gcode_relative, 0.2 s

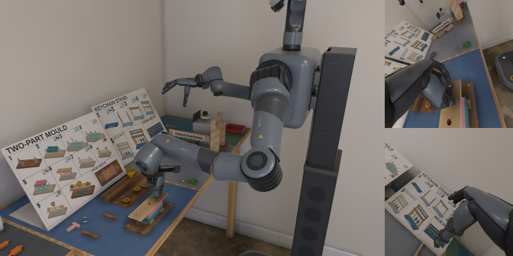R 589 -101 273, 49 13 -86, 83 22 50, 96, tips 17 -13 122, 29 106 123, 6 107 125, -18 107 121. L 393 355 55, 0 0 -100, -49 87 0, 8, tips 17 -29 107, 25 -64 109, 6 -43 74, -13 -40 66. Camera -160 1156 682, 43 -83 -36, -89 -46 1

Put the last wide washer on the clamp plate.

T2 G91 G1 X0.1 Y0.1 Z3.9 A0.0 B0.0 C0.0 S8.5
T2 M100 (thumb) 0.1 1.2 -0.1
